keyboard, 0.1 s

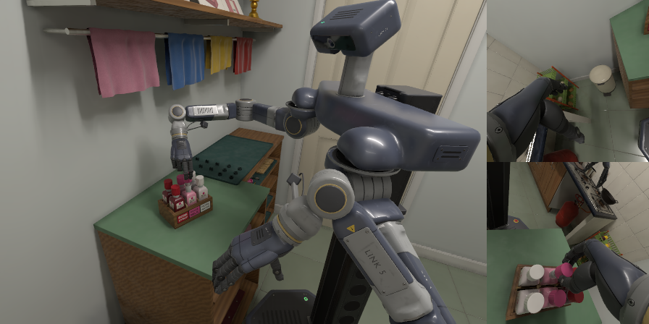R -200 478 827, 0 100 0, 30 0 -95, 24, tips 15 27 124, 23 65 125, 6 66 125, -10 43 56, -22 42 51. L 29 413 325, 0 100 0, 100 0 4, 96, tips 15 12 123, 21 -106 124, 4 -106 125, -13 -107 122, -28 -104 102. Base. Camera 678, 2 45 89, 100 -4 0

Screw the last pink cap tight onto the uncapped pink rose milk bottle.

R> d1 f3 x15
